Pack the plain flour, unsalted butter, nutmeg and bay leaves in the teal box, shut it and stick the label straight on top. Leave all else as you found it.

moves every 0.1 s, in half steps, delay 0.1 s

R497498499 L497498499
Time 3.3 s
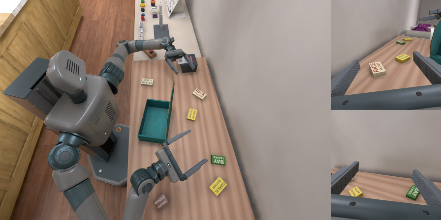C559 R536664301582517555548533419128e450705204 L534688434548512413415482450128e420700506

R497494499 L497494499
R497482499e500486500 L497482499e503484501
R497466499e498470501 L497466499e503466501
R496450497e498452501 L499448498e503450501
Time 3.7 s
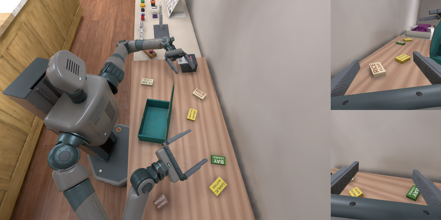C559 R536662301581517555548533419128e451702204 L534685434548512413415482450128e420697506

R496438497e502444499 L497436499e503442501
R496434497e504440500 L497434499e504442503
R499436498e504442500 L496436497e504444503
R499444498e503448501 L498444496e503446501
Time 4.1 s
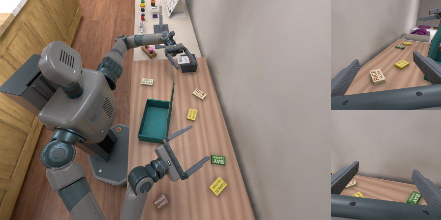C559 R536652301581517555548533419128e451694204 L534676434548512413415482450128e420690506

R497448499e500450500 L499444498e503448501
R497448499e500450500 L497446499e503448501
R497450499e498452501 L497448499e502450499
R497448499e498450501 L497448499e502448499
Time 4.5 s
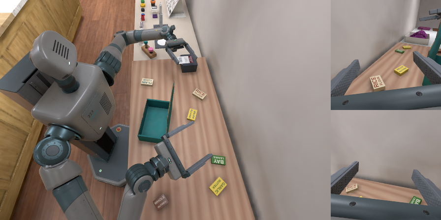C559 R536643301581517555548533419128e451685204 L534666434548512413415482450128e420680506

R497454499e494454501 L497454499e500448500
R496466497e493464499 L497464499e500456500
R496482497e496482500
Re497494499
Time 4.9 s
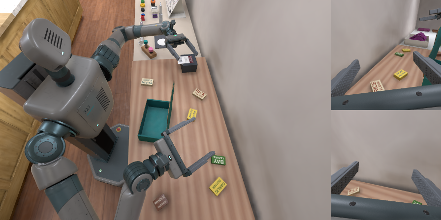C559 R536636301581517555548533419128e451676204 L534659434548512413415482450128e420672506

hold
hold
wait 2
B496501502
B484503506
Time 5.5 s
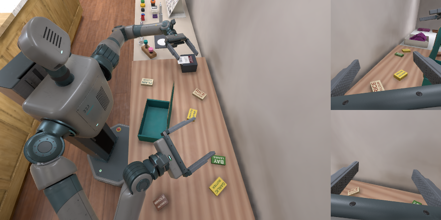C559 R536635301581517556548534419128e450676204 L534659434549512413415482450128e419671506

B469506511
B455509515
B447511518
B443511519
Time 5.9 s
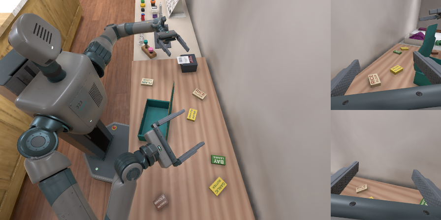C559 R521635315579517559552533421128e440675214 L514659448552512415417482447128e397671514

B446510519
B454509517
B467507512
B482504507
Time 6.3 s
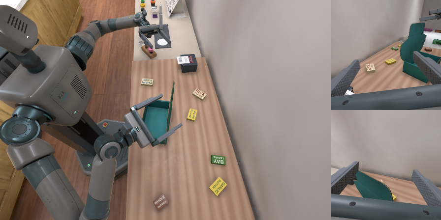C559 R505635329576517562555533424128e430676223 L492659461556512418420482443128e375670521

hold
hold
hold
hold
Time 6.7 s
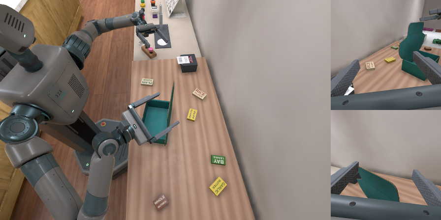C559 R504636330576517563555534424128e428676225 L490659463557512418420482442128e369670523

hold
hold
hold
hold
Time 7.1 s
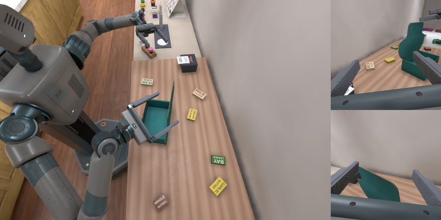C559 R503635331576517563556533424128e428675226 L489659463557512418420482442128e369671523

hold
hold
hold
R514508488496502506497 L511508486498506492495
R538518477493506513500 L528518470496514484488
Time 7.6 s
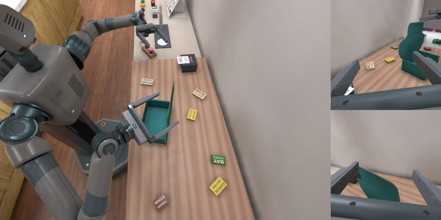C559 R504635330576518563555534424125e428675225 L490659462556511418420483443125e369671523

R568534461489510523493 L549532446498522479500
R584546453486512530486 L562536431500526478495e606492507
R584548453485512528500 L560536428506524481500e608468511
R571544458486512525500 L551528432511520486500e598446513
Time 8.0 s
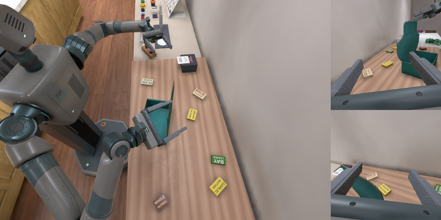C559 R516642324576532557546535419111e431671226 L499665454546504411412492454111e381673523

R558540464488510521493 L543524438513516491495e593434512
R549534469489510519500 L536518446514514493500e583428510
R541532475492508515500 L531514455513510496500e570436505
R536528478492508511500 L526512462514508497500e555462499
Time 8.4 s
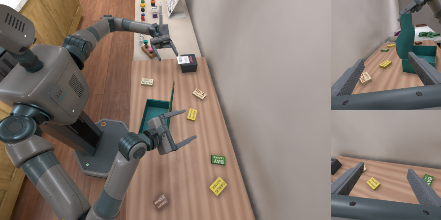C559 R528650318574547549536535413104e436666228 L507670442536509407407502464106e401660525

R530526480492508511500 L522510464513506500500e547494492
R530524480492508511500 L521510465513506500500e546518486
R533526481493508513493 L523510462515506499497e550534479
R539536476491510513500 L530512453518508500500e562546471
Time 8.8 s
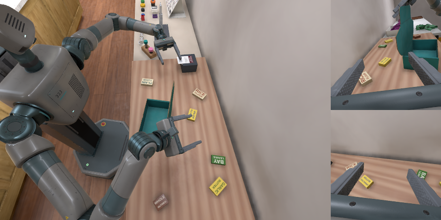C559 R533654315572553544530533411104e438665230 L511672437532516407405504468105e407659524

R547546474487510515500 L535514445522510500500e574558461
R552554470487512518494 L540516437525510501497e588558452
R560568468484516521500 L546516426531512500500e606562436
R567580464482520522494 L554518415537512502497e623554420
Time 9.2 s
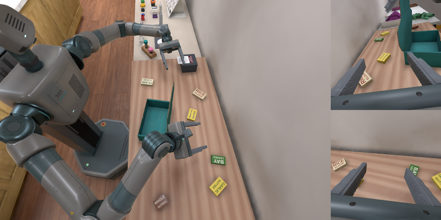C559 R543664310568565534520528406091e444662235 L519675426525530408403508476100e423671516

R572594464479522524500 L559522408540512504500e637530411
R569600463478522522494 L561526407542514504496
R564604468478522522500 L556530407542516504500
R561606470477522521494 L551534405542520504496
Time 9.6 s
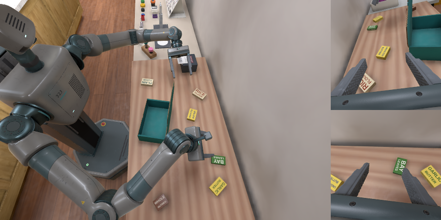C559 R556682304561578516504518402079e452661245 L530680409516552416401510488093e447674500

R557606471477522521500 L547542402540522504500
R555604475478522518500 L546548403538524504495
R543586478480518514500 L543556402535526503500
R532564484485514510500 L537562403531530504494
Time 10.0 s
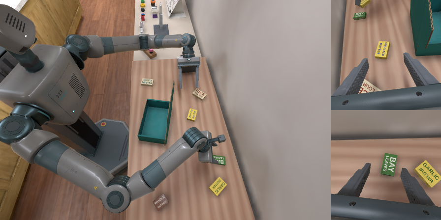C559 R566699300553585500491506401073e458661255 L538688394504569427400509503084e463671485

R517534489491508504500 L529570405528532506500
R506514495496504502497 L522572411523532506500
L516564425520528504500
L510548444515522504500
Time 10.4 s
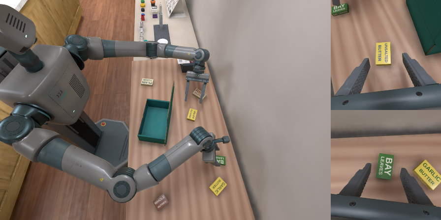C559 R569705298549587493486500401070e462661263 L544702376486580441403502525078e480667456

L504528469
L500512487503506501497
hold
hold
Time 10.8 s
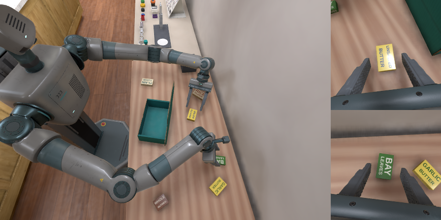C559 R569705298549587493486500401070e462661263 L544706372482582445405500531075e482666450

hold
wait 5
R496496500 L496496500
hold
hold
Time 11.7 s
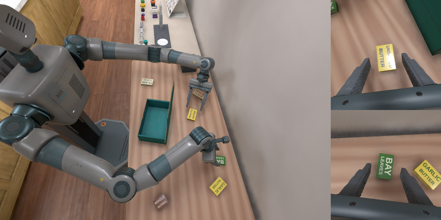C559 R569705298549587493486500401070e462661263 L544706372482582445405500531075e482666449

hold
L495516489
L493534481
L490552471
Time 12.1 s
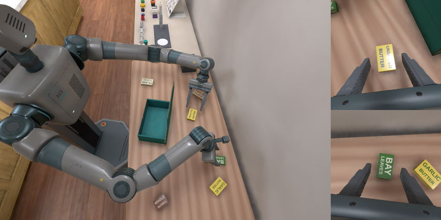C559 R569705298549587493486500401070e461661263 L544707372482582445405500531075e482666450

L491556469500500500493
L491550473
L492536479
L495520489
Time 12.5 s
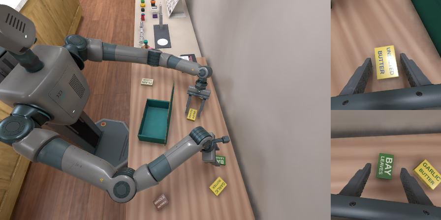C559 R569705298549587493486500401070e461661263 L543717366482582445405500531068e481672446

L496508496
hold
L497498499502500499475
hold
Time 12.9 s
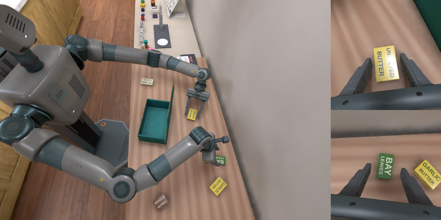C559 R569705298549587493486500401070e461661263 L543719366482582445405500531064e481672446

hold
hold
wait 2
L498474505
L497450513500498500500
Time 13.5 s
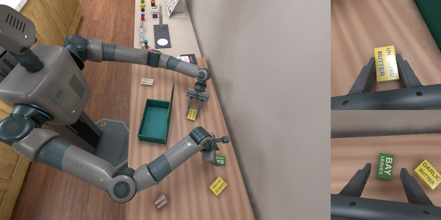C559 R569705298549587493486500401070e461661263 L543718366482582446405500531047e481672446

L494430528500492500500
L486430547502486499500
L474442573504474500500
L465458596507464501500
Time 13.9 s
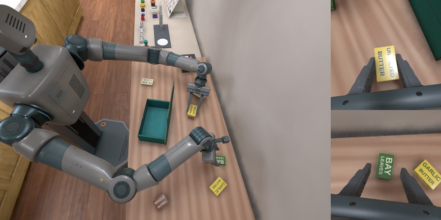C559 R569705298549587493486500401070e461661263 L542708371486583446403500526047e480668456

L458472608507458501500
L454478615507456501500e435508620
L453478611507456501500
L451478603508456503500
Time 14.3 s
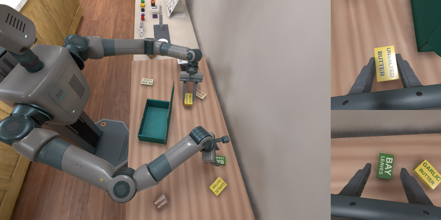C559 R569705298549587493486500401070e461662263 L536703388498585447400500503047e472669473

R497498499 L448476589510458502500
L446472574510458502500
L439470557509456504500
L437466543507456505500
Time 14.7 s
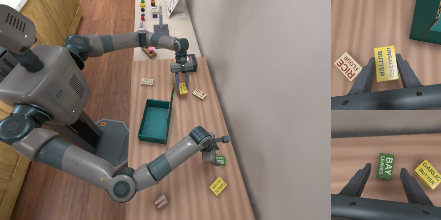C559 R569705299549587493486500401070e461662263 L527699405511588453403500477047e460667491

L429462524508456507500
L426460508508456507500
L420458488509456509500
L419456473507456510500
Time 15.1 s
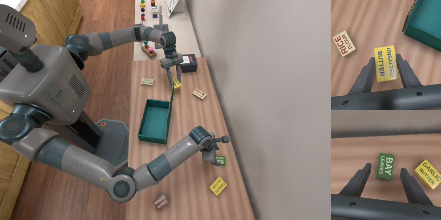C559 R569705299549587493486500401070e461662263 L514692411521591463415499448047e453661499

L419458455506456508500
L422462443505456506500
L432472431502456504500
L444480423500456500500e568486426
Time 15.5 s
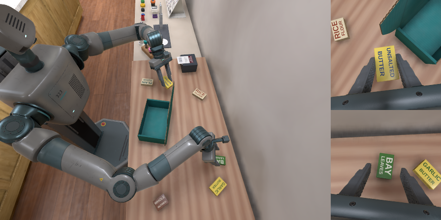C559 R569705299549587493486500401070e462662263 L502686405526593472429498429047e458659495

L458492416497456495500e569472423
L470502410497456490500e572458412
L484512405496458487500e571456404
L494520403494458483500e569458396
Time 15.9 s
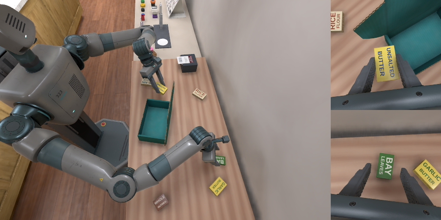C559 R569705299549587493486500401070e462662263 L494685391534592480451499413047e470655482

L504528402494460479500e565454385
L512534402493462477500e559454377
L514530417494468479500e547454389
L512524436494476483500e532466412
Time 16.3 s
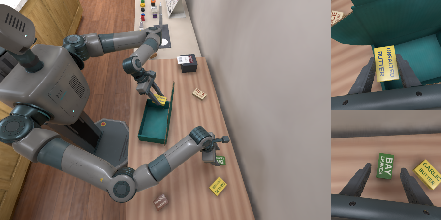C559 R569705298549587493486500401070e462661263 L494689373549586488474501403047e482646462

L506514463e516480452
L501506484498494496500
hold
hold
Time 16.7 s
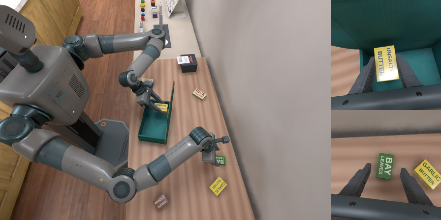C559 R569705298549587493486500401070e462662263 L496693365557582491485500401047e486642450

hold
L501520502
L504546503
L507578505
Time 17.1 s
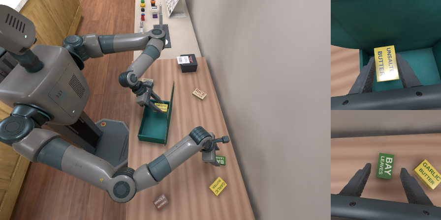C559 R569705298549587493486500401070e462662263 L496694365557582492485500401047e486642450

L509594504e489562514
L507592505
L504578504
L502556504
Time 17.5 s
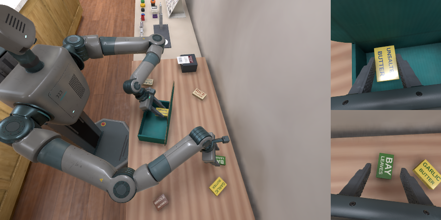C559 R569705298549587493486500401070e461662263 L498709365557582492485500401047e485652451

L501538502
L500520500
L500508500500500500512
hold
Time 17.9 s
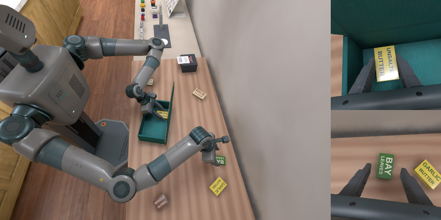C559 R569705298549587493486500401070e462662263 L499718366557582492485500401047e483658453

hold
hold
hold
L497498499
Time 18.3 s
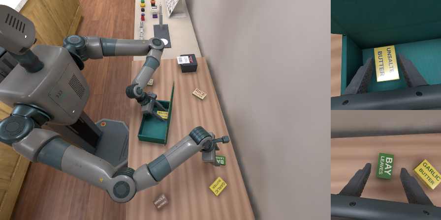C559 R569705298549587493486500401070e462662263 L499718366556582492485500401059e483658453

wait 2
R506516499
R516536496
R522554496
R526558494499500498494
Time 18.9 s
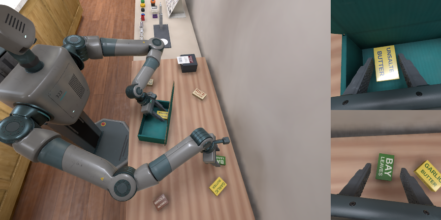C559 R571709298549587493486500401070e462662264 L499718366556582492485500401059e483658452

R521548494
R516536496
R506518499
R502508499
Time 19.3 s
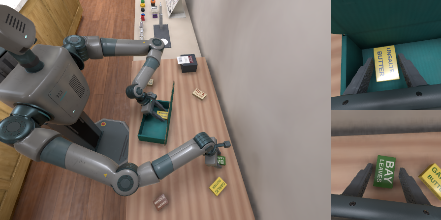C559 R575718297550587493486500401064e463665268 L499718366556582492485500401059e483658452

hold
R497498499500500500476
hold
hold
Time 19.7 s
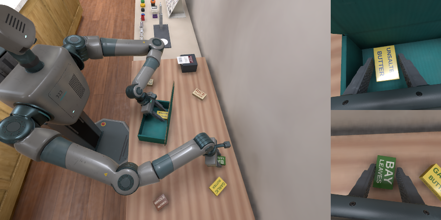C559 R575719297550587493487500401044e463666269 L499718366556582492485500401059e483658452

hold
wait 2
R494474501 L498476501
R489450501 L496452500
R470428499504500503500 L496416500e511444499
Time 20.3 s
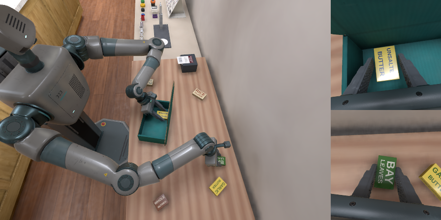C559 R574715297550586493487500401044e463665268 L499715366556582492485500401059e484656453

R446424496505502506500 L492396502e512430501
R418432492510502511500 L496392509e508424512
R394446488512502514500 L499408521499502503504
R375458487514500515500 L510436547498502510500
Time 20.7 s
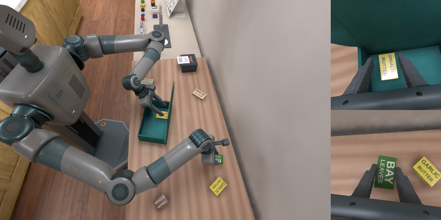C559 R565704296547588496486503401044e461662261 L498699367556582491485500401059e485647453

R368462486515500517500 L518460572496502515504
R366464487516502519500 L522482598496502518500
R367464488514502520500 L521496613495504516504
R367464488514502520500 L514512623497502513500e420504634
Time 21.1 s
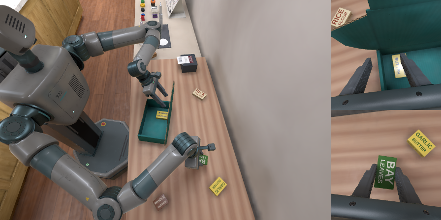C559 R540697294538593504484511402044e450663243 L502693382548587488483496402072e477641474

R368464486514500520500 L508522623501500506503e417506624
R367462484516502519500e449496438 L500532621502498499500e412510611
R367464484516502519500e444478432 L495540619504496496503e412518602
R365462489515502517500e442468433 L490542614504496491500e408518593
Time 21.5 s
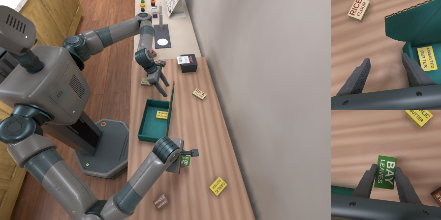C559 R520692291530595511482517403044e443663234 L503697401546588488483495401078e465642491

R365464498513500516500e444466438 L488546611506496490500
R369470514511500513500e454474454 L488540591504496491500
R377474531507500510500e469476469 L491528567504496491500
R396484556501500502500e491470487 L494516537
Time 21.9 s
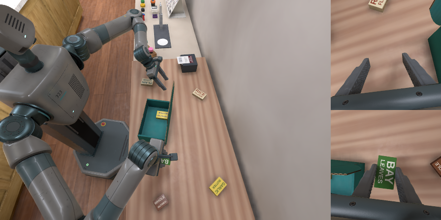C559 R497685292523596518480522405044e433658223 L501705420551586492486499401078e449644506

R421496580494498496500e525470514 L497506517502500499503
R454508601487498487500e560480548 L497500504500500500500
R482518616482498482500e587474575
R507522622479498477500e599460596
